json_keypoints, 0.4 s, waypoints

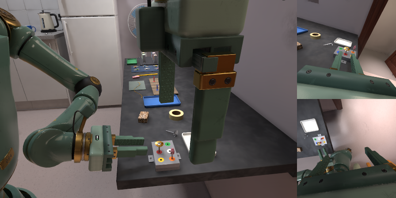R 522 -229 245, 0 0 -100, 0 -100 0, 110. L 492 -46 53, 97 8 -21, 8 -100 0, 27. Camera 457 -404 355, 14 89 -43, 99 -17 -2
{"right": {"points": [522.3, -228.7, 365.1, 522.1, -163.8, 245.1, 522.3, -293.8, 245.2]}, "left": {"points": [375.3, -54.8, 78.4, 494.0, -68.9, 52.8, 490.4, -22.3, 52.8]}}

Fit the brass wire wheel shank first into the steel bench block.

{"right": {"points": [522.2, -228.5, 365.1, 522.1, -163.6, 245.1, 522.4, -293.6, 245.2]}, "left": {"points": [361.9, -56.3, 129.6, 481.4, -77.0, 105.1, 476.7, -17.3, 104.7]}}
